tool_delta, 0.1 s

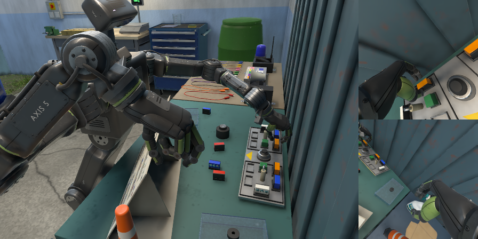R -26 278 367, 0 100 0, 100 0 -5, 35, tips 15 22 124, 24 72 125, 7 72 125, -10 40 66, -22 39 60. L 385 594 884, 8 98 20, -96 2 28, 26, tips 14 -26 124, 23 -67 125, 7 -67 125, -10 -42 57, -22 -41 52. Base. Camera 660, -2 48 88, 100 5 0

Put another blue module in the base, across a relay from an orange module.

R500500500500500500501t500499500i500500500m500500500r500500500l500500500 L499500497500500500502t501501500i500498500m500500500r500501506l501501505 B500500500
